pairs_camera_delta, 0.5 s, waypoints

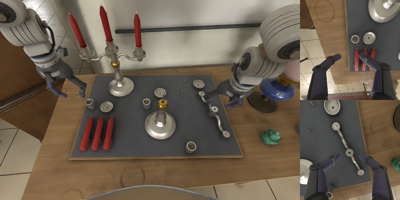R 261 14 527, 5 41 91, 96 22 -15, 47, tips 0 -32 146, 0 32 147. L -274 -19 496, 0 59 81, 100 -1 1, 46, tips 0 32 146, 0 -31 146. Base. Head -1 54. Camera 530, 0 -59 -81

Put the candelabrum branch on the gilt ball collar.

R: position x=-1 y=+24 z=+34 rotation rx=+0.0 ry=+0.0 rz=-0.2 grip=-11 thumb thumb_x=+0 thumb_y=+5 thumb_z=+0 index index_x=+0 index_y=-7 index_z=-1 | L: position x=-1 y=+0 z=+0 grip=+1 thumb thumb_x=+0 thumb_y=+0 thumb_z=+0 index index_x=+0 index_y=+0 index_z=+0 | base forward=+0 left=+0 turn_left=+0.0
